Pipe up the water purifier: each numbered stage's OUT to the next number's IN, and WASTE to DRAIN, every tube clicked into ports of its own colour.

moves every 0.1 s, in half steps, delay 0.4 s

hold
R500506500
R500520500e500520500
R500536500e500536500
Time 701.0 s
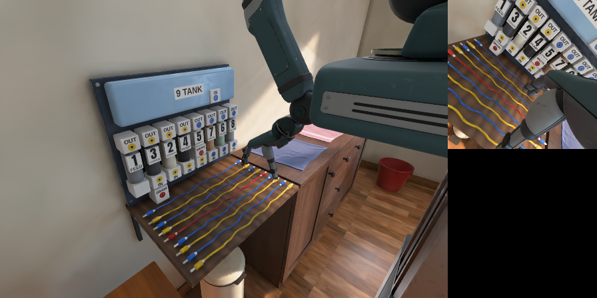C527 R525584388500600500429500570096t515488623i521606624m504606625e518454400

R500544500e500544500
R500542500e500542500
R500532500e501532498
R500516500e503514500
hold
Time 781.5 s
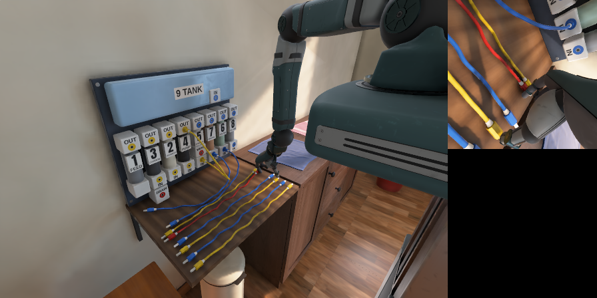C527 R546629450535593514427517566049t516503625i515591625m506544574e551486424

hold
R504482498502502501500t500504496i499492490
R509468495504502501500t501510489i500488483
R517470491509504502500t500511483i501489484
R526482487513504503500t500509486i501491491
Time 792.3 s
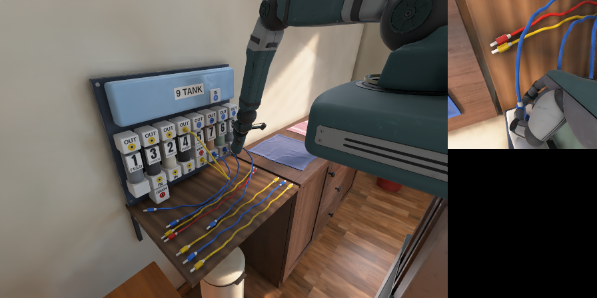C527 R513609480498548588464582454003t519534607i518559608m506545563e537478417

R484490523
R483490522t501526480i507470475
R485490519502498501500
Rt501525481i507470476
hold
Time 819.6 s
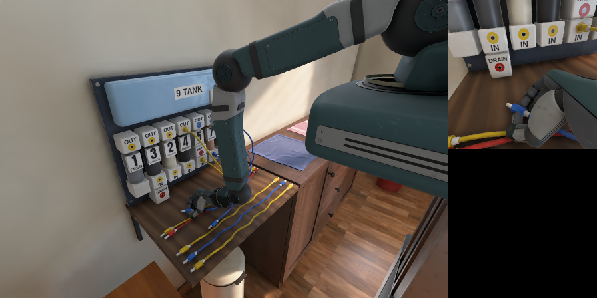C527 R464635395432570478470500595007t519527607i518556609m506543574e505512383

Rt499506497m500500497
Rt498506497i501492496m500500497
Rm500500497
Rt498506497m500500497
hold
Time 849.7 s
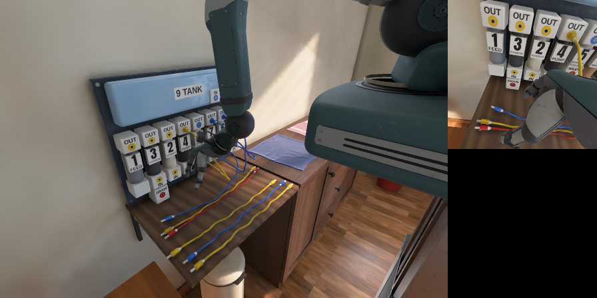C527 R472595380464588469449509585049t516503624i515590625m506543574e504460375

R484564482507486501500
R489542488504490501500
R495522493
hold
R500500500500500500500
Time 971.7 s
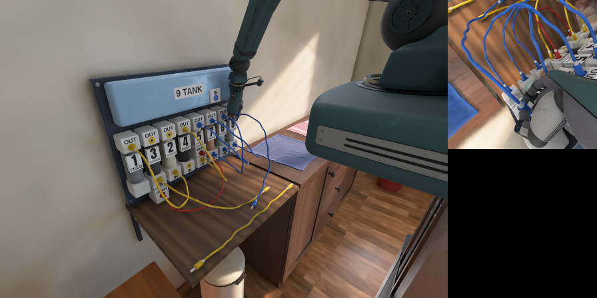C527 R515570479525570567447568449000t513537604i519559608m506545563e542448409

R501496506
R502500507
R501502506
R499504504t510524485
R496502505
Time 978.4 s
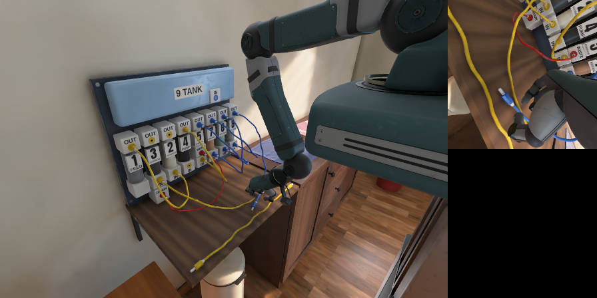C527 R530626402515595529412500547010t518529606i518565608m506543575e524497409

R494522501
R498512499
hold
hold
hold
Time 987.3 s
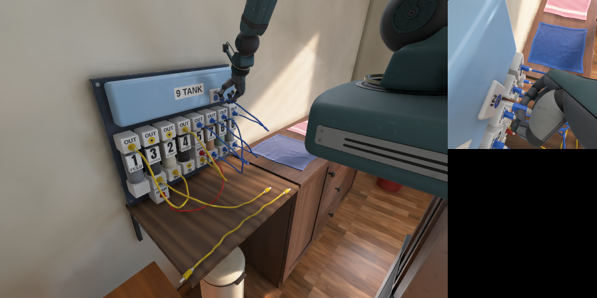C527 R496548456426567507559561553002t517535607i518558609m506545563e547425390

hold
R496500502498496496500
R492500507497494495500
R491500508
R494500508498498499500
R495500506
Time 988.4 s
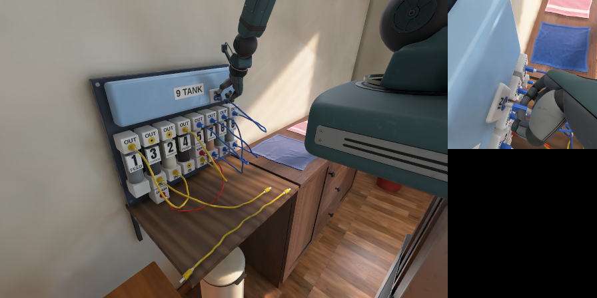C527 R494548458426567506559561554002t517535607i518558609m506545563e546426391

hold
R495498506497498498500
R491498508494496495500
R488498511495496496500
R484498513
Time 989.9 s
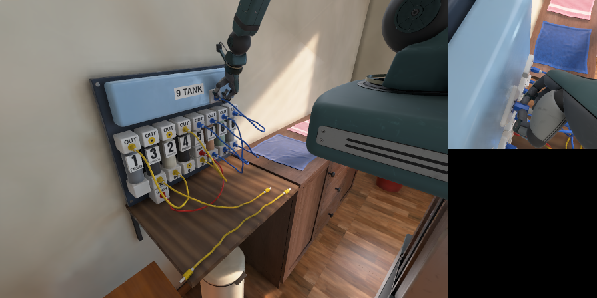C527 R491547460428569502560561552001t515537605i518560609m506545563e544429393

Rt500498500i500502500
R498500499t500496501i500504500
R498500499500500500500t500493501i499506500m500499502
R503498500t501493501i499505499m500498506
R516478502500502500500t502497500m500498507
R531454497i500500499m500499507
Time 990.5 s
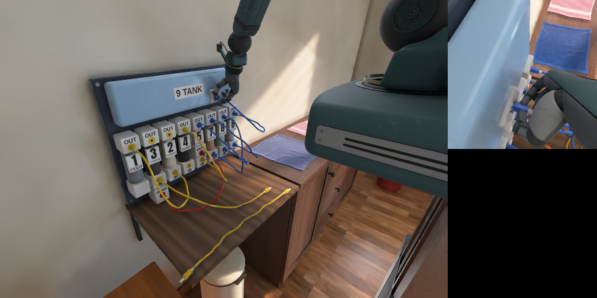C527 R491547460428569502559561553004t515535606i518561609m506545563e544428393

R529440464506492499500t502501500m500500505
R516444426512476497500m500501504
R501474396515464497500t501500500i500499500
R491508383517460495500
R484534382515460497500m500500501
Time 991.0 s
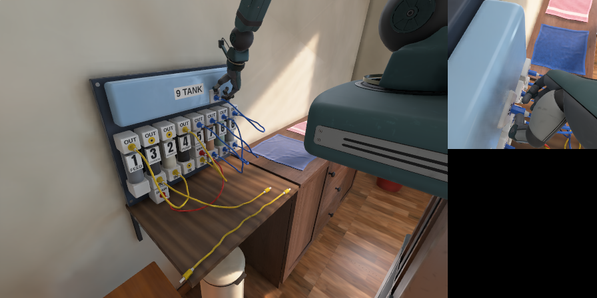C527 R495541460428569503560560553011t516529607i517566608m506543571e549422387

R483548384512462497500
R483556384512462497500
R481560385512462497500
R482566388511462499500
R484570392513462500500
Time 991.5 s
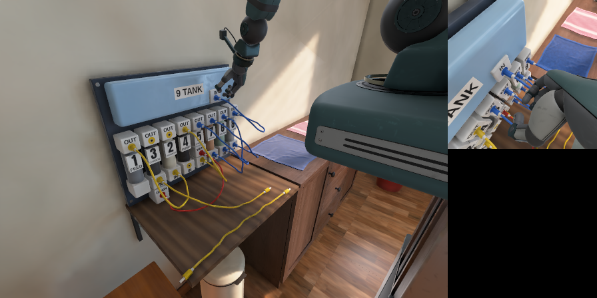C527 R495540431431572490540549578011t517529607i517565608m506544574e550415376

R485576396514462501500
R486580399515462504500
R485586404515462504500
R488590406515462504500
R487592410513464506500
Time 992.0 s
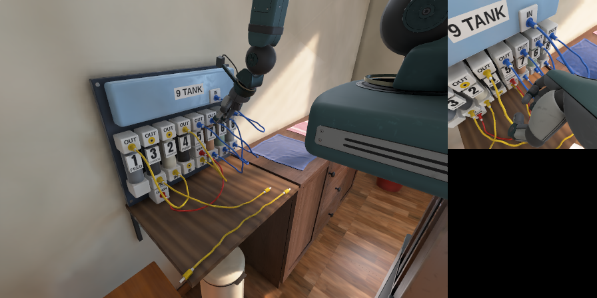C527 R492558402438575476510538592011t518529607i517565608m506544574e533425377

R487594413512466507500
R488598416512466507500
R489600417512466507500
R490602420511466509500
R488602422513466510500
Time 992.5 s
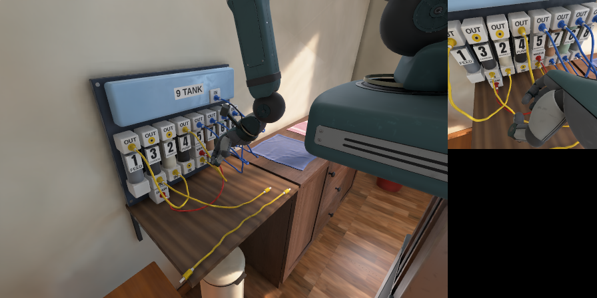C527 R489581377446577466476525594011t518529607i517565608m506544574e507453376

R487602423513466510500
R489600424511468509500
R490588433510472510500
R492574443508476509500
R495554458505482507500
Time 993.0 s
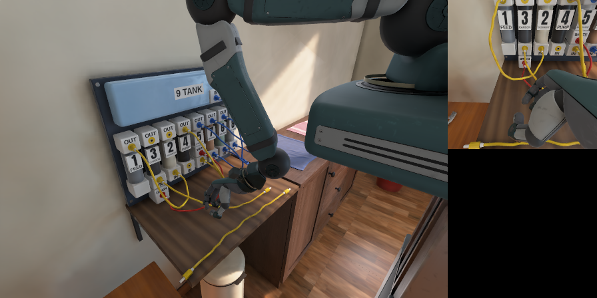C527 R486608356452578459447511584011t518529607i517565608m506544574e494489362

R497536472505488504500
R498518486
hold
hold
R500500500500500500500
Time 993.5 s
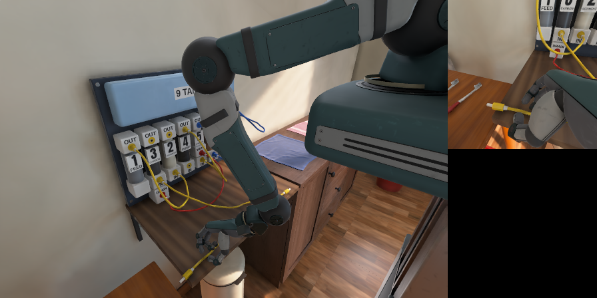C527 R484628341456577455429501570011t518529607i517565608m506544574e494509349

R496500499
R484500495501498498500
R472500488502494497500
R464502484504492498500
R463506486505492497500
R466514488505492497500
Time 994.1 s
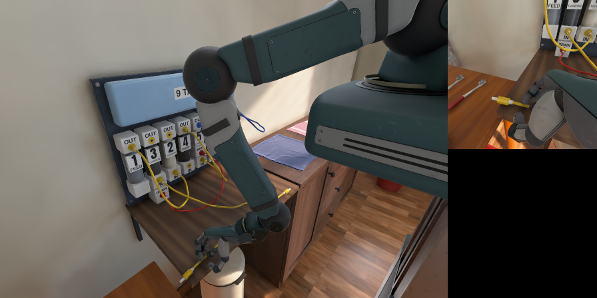C527 R484630340457578454427500569011t517529607i517565608m506544574e494509348

R470520489502494497500
R481520492501496498500
R491516498
R499510502
hold
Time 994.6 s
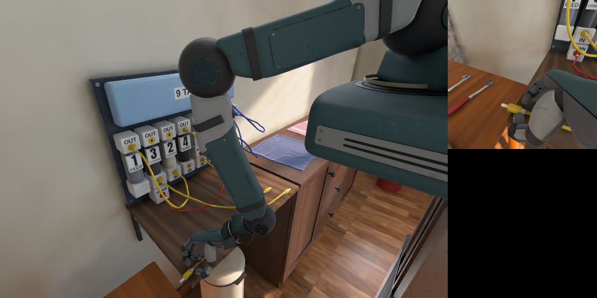C527 R475632336462580454423500563011t518529607i517565608m506544574e494507344

R500502500
hold
Rt500503500i500496500
Rt500505500i501495500
Ri501495500
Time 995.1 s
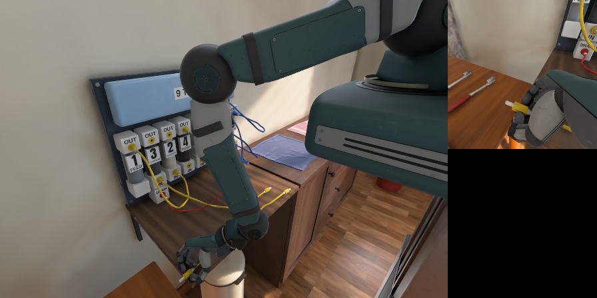C527 R473635335463581454422500563011t518529607i517565608m506544574e494509344

Rt500502500i501495500
Rt500497500i500495500
Rt500499499i500498499
Rt500503498i500496498m500500499
Rt501507497i501495497m500500497
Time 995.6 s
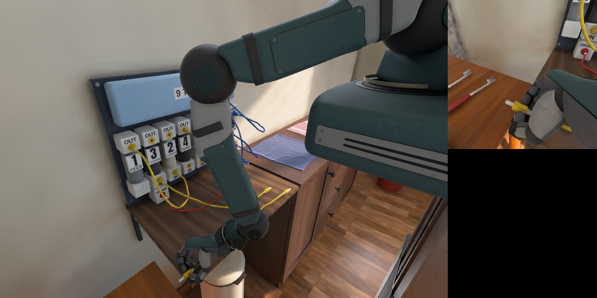C527 R473635335463581454422500563005t518533607i518561608m506544574e494509344

Ri501494497
Rt500506498m500500497
Rt500506498m500500497
Ri501494497m500500497
Rm500500497
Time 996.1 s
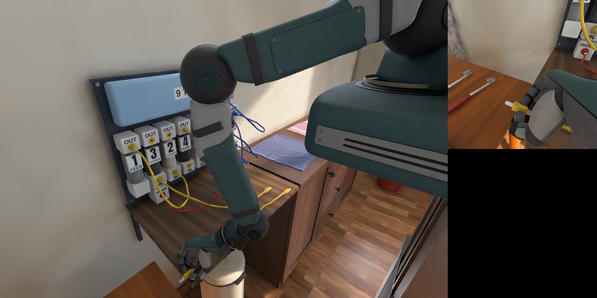C527 R473635335463581454422500563003t518533606i518558608m506544572e494509344

hold
Rm500500497
hold
Rm500500497
Rt501507497i502492497m500501498
Rt502515492i503485491m500501500
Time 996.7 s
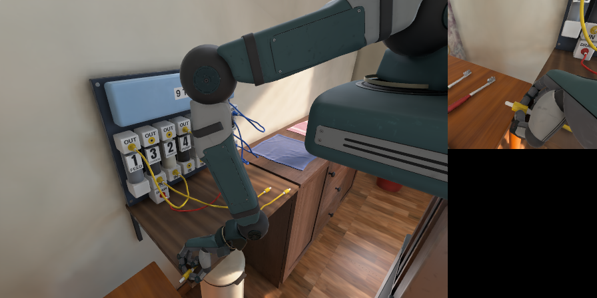C527 R473635335463581454422500563003t517533606i518558608m506544565e494509344

R500498500t503525484i505477483
R500488500t505528480i506474478
R499476502t505529479i506473478m500500499
R496458505500502497500
R494442508498504496500t504528480
R487422513495506496500m500500499
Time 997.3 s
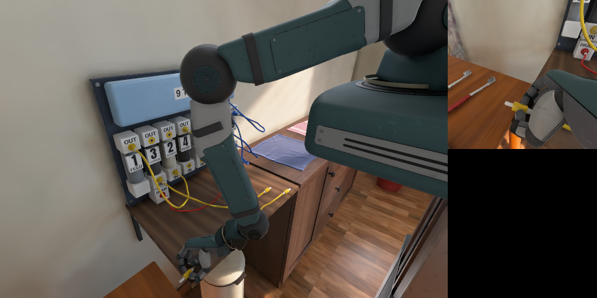C527 R473634335463581454422500563002t517534606i519557608m506545565e494508344

R483406518494510495500
R480400522493512492500
R479400524493512492500
R477400525493514492500
R478402528491514493500
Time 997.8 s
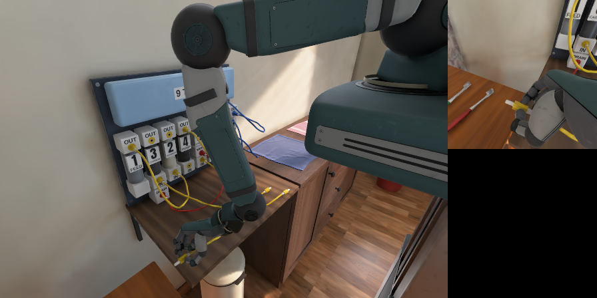C527 R470617338463581454425504566001t518535606i518558608m506545563e492489346

R479402532489518491500
R482404539486522492500
R484412549482530491500
R486420556478536493500
R487432564477542494500
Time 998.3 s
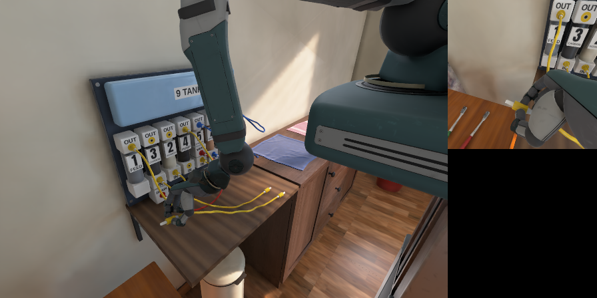C527 R465593344463580453434513574001t518535606i518558608m506545563e496464350

R487444571475544496500
R486456576477546497500
R483466576476546498500
R483478573474548497500
R481488569473550496500
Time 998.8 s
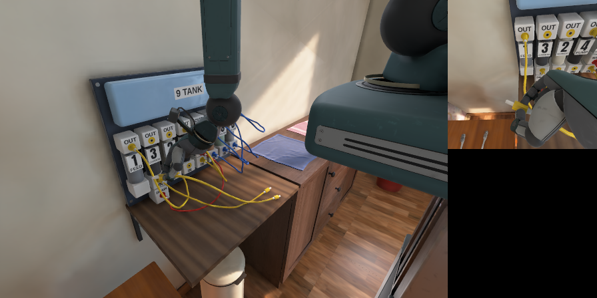C527 R460570360451573452466535587001t518535606i518558608m506545563e511437358

R479500568473550496500
R479508565474548497500
R476514563474548497500
R474516561474550497500
R477516558475546496500
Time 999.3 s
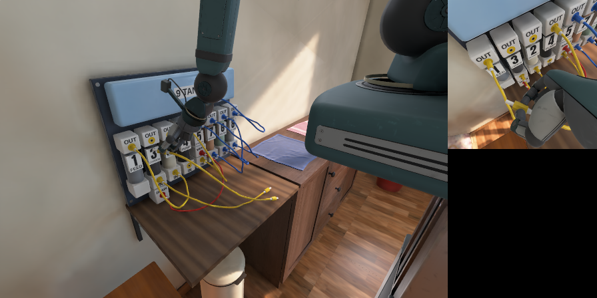C527 R454564379433563461506557582001t518535606i518558608m506545563e516433365

R479514552480540497500
R483512540484532498500i507473477
R487510533487526497500
R491508524491520498500
R493504518493514499500
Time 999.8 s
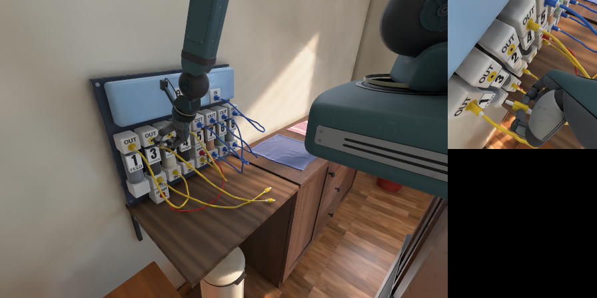C527 R447568394422558478538572558001t518535606i518558608m506545563e514439371

R497502510
R499500504500502500500
hold
hold
R492502507501498498500
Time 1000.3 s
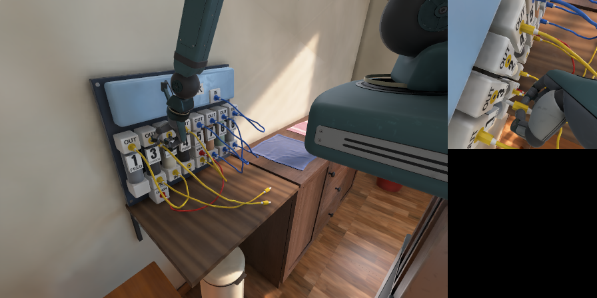C527 R445570400420558487547576545001t518535606i518558608m506545563e513442373

R484502510503494500500
R484502510
R490500510
R494500508
R495500506
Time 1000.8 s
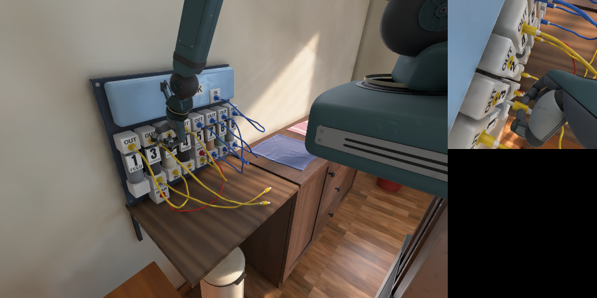C527 R443570401420558486547575547001t518535606i518558608m506545563e512443373

R495500506500502500500
R495500506
R495498506
R496498505
hold
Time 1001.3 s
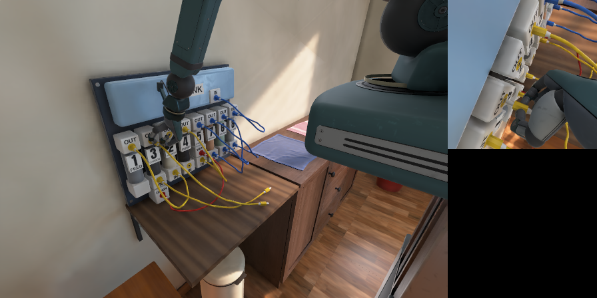C527 R441571403420558486546575547001t518535606i518558608m506545563e512444374

R499500502t504527481i507473476
hold
hold
R495498503500502500500
R491498508
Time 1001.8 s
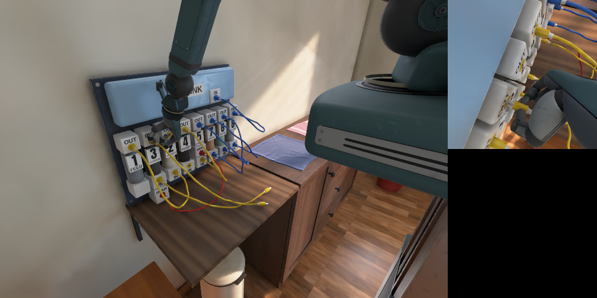C527 R440570404420558487547575547001t518535606i518558608m506545563e512444374

R487498510500502500500
R486496512
R484496513
R482494513
R479494517
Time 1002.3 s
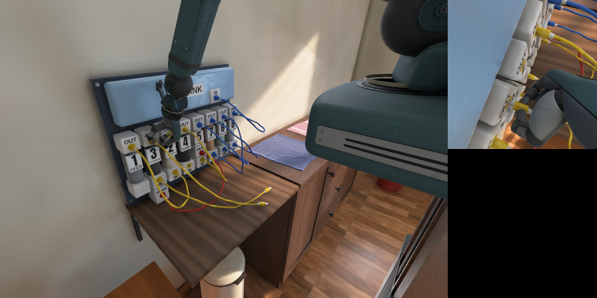C527 R439570405420558487547575546001t517535606i518558608m506545563e511445375

R476492517500502503500t506527480i507472478
R478492515
hold
R484494510502498501500
hold
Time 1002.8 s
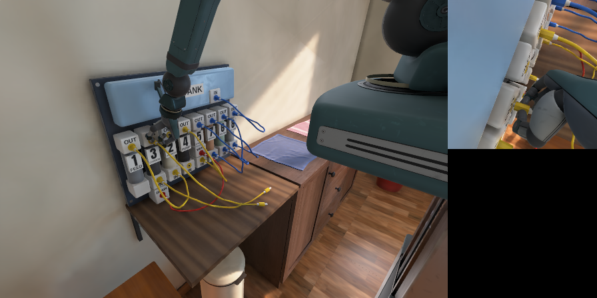C527 R437570407420558488548575545001t515536605i518558608m506545563e511446375

Rt505521486i505477484
R493496505t502508496i502491496
R500500500t500499500i500501500
R501500498t500497500i500503500
Rt500495499i499504499
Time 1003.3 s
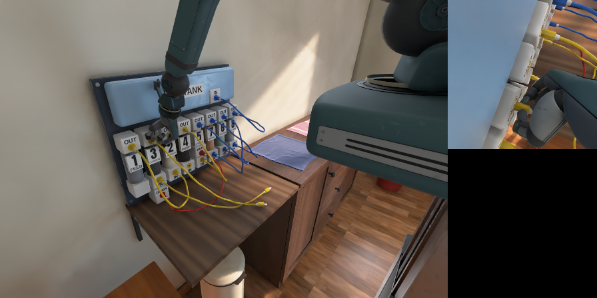C527 R437570407420558488548575545001t515536605i518558608m506545563e511446375

Rt501493501i499506499m500499505
R503498500t502494501m500498507
R520482503500502500500t502498501i500502500m500498508
R542462508m500500506
R573450502506496499500i500499500m500501504
